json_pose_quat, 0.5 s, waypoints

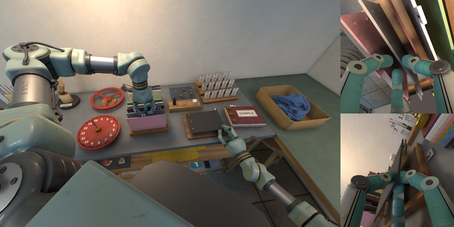R 584 -23 48, 69 72 2, -8 10 -99, 0, tips 0 -10 145, 6 3 145, -4 5 145. L 423 345 151, 0 0 -100, 80 60 0, 17, tips 0 17 147, 14 -8 146, -14 -8 146. Base. Head 28 48. Camera 95 38 624, 59 31 -75, 46 -89 0
{"right": {"position": [0.584, -0.023, 0.048], "rotation": [0.679, -0.632, 0.300, -0.223], "gripper": 0.000, "thumb": [0.000, -0.010, 0.145], "index": [0.006, 0.003, 0.145], "middle": [-0.004, 0.005, 0.145]}, "left": {"position": [0.423, 0.345, 0.151], "rotation": [0.001, -0.447, -0.894, 0.002], "gripper": 0.017, "thumb": [0.000, 0.017, 0.147], "index": [0.014, -0.008, 0.146], "middle": [-0.014, -0.008, 0.146]}, "base": [0.000, 0.000, 0.000], "head": [0.483, 0.844]}

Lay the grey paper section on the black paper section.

{"right": {"position": [0.584, -0.023, 0.049], "rotation": [0.679, -0.632, 0.298, -0.225], "gripper": 0.035, "thumb": [0.000, 0.017, 0.127], "index": [-0.024, -0.014, 0.116], "middle": [0.026, -0.015, 0.115]}, "left": {"position": [0.423, 0.345, 0.141], "rotation": [0.000, -0.448, -0.894, 0.004], "gripper": 0.020, "thumb": [0.000, 0.018, 0.147], "index": [0.015, -0.009, 0.147], "middle": [-0.015, -0.009, 0.147]}, "head": [0.465, 0.846]}
